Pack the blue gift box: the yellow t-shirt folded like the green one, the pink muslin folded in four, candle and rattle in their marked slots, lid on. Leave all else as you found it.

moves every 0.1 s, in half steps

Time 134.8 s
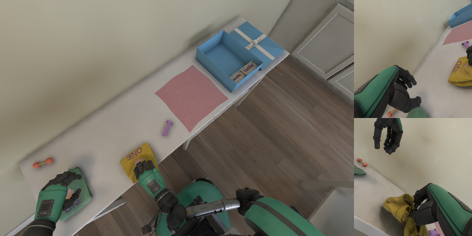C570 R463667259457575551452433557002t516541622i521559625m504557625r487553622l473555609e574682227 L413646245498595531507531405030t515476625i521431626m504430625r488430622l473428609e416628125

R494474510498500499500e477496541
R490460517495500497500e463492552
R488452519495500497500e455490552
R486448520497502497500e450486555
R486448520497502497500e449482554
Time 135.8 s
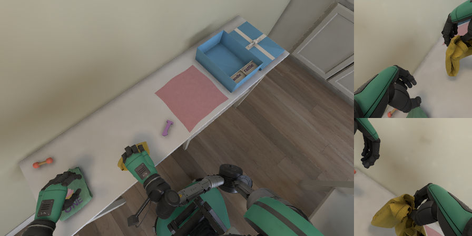C570 R458645271461580546448440560002t516541622i521558625m504557625r487553622l473555609e555675250 L413646245498595531507531405030t515476625i521431626m504430625r488430622l473428609e416628125

R500460541497494497500
R498460542495494497500e484476537
R498460542495494497500e485472541
R498458544497494497500
R500460543498494499500
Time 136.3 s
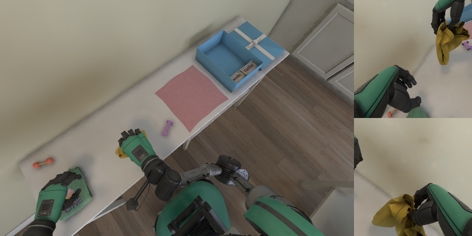C570 R457635281461582541443443559002t516541622i521558625m504557625r487553622l473555609e551669259 L413646245498595531507531405030t515476625i521431626m504430625r488430622l473428609e416628125

R505470546498494499500
R510482551498494499500
R513490554500494500500
R516490556500494500500
R516492556500494500500
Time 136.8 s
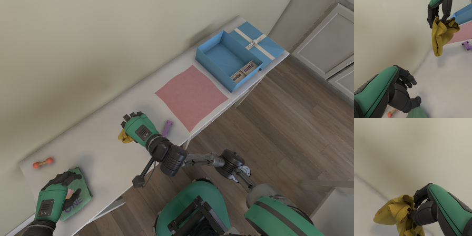C570 R460631294460583538439445557002t516541622i521558625m504557625r487553622l473555609e553666264 L413646245498595531507531405030t515476625i521431626m504430625r488430622l473428609e416628125

R516490556500494500500
R515492554498494499500
R515490554498494499500
R515490554500494500500
R513490554500494500500
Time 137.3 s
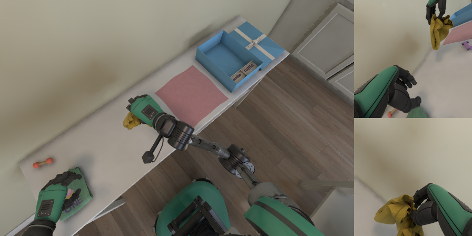C570 R463629307458584535435446553002t516541622i521558625m504557625r487553622l473555609e557663268 L413646245498595531507531405030t515476625i521431626m504430625r488430622l473428609e416628125

R513490554500494500500
R515490554500492498500
R515492554500492500500
R515490554498494500500
R512492542498496500500
